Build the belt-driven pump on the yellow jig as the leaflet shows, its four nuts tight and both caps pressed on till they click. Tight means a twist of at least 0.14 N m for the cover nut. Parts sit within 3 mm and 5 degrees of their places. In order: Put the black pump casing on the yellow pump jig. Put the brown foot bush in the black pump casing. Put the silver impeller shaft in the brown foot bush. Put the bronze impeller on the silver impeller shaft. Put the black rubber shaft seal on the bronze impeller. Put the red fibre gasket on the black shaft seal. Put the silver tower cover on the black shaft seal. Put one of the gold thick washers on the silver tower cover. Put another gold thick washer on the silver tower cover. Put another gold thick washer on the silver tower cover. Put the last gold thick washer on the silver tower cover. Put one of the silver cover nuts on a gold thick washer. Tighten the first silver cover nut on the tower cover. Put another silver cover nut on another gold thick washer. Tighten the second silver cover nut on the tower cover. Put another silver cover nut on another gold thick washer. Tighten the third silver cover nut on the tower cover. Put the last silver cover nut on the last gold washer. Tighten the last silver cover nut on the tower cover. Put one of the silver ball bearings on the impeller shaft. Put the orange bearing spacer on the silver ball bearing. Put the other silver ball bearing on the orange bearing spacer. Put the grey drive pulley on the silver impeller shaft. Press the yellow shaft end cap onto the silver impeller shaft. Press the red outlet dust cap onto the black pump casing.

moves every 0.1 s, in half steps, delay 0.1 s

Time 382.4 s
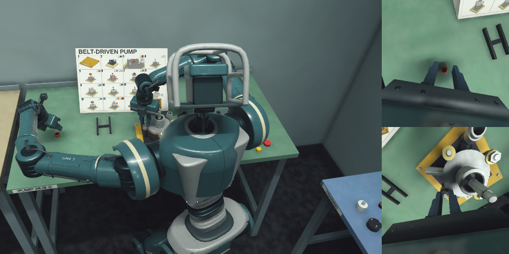C543 R465749515501600500595499468016e533672538 L369760516515587548596500470034e390704421

R498498498500546502500
R498498498500528500500
hold
hold
R498498498498502502511
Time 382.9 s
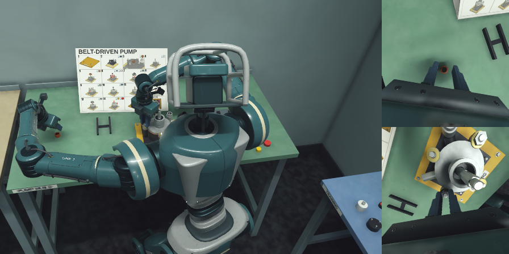C543 R465749515501600501582500443017e533670537 L369760516515587548596500470034e390704421

hold
hold
hold
hold
R500494502
R500482500
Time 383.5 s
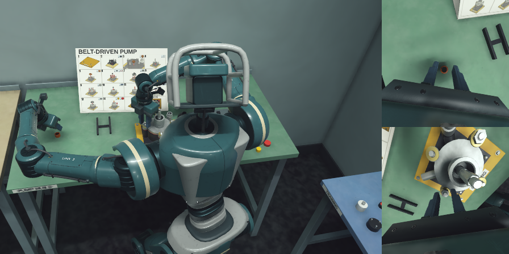C543 R465749515500600500581500442028e533671537 L369760516515587548596500470034e390704421

R502462500500490500500
R502438502502476500500
R507414509502460500500
R518398515500444500500
R538412534498434500500
